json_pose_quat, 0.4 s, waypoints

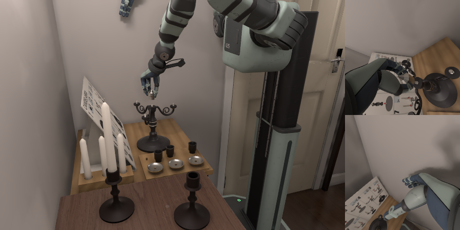R 517 -206 539, 32 34 -89, 20 -94 -28, 81, tips 13 -10 103, 18 89 104, 3 90 105, -11 90 102. L 433 -44 228, 1 0 -100, -54 84 0, 23, tips 13 -20 104, 20 -55 106, 5 -56 105, -8 -35 47. Base. Camera 515 883 515, -16 -91 -38, -98 18 -1
{"right": {"position": [0.517, -0.206, 0.539], "rotation": [0.160, -0.969, -0.073, -0.176], "gripper": 0.081, "thumb": [0.013, -0.010, 0.103], "index": [0.018, 0.089, 0.104], "middle": [0.003, 0.090, 0.105], "ring": [-0.011, 0.090, 0.102]}, "left": {"position": [0.433, -0.044, 0.228], "rotation": [0.004, -0.283, 0.959, -0.001], "gripper": 0.023, "thumb": [0.013, -0.020, 0.104], "index": [0.020, -0.055, 0.106], "middle": [0.005, -0.056, 0.105], "ring": [-0.008, -0.035, 0.047]}, "base": [0.000, 0.000, 0.000]}

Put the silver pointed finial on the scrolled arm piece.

{"right": {"rotation": [0.159, -0.969, -0.073, -0.175]}, "left": {"position": [0.434, -0.044, 0.212], "gripper": 0.008, "thumb": [0.015, -0.037, 0.099], "index": [0.019, -0.046, 0.103], "middle": [0.005, -0.049, 0.102]}}
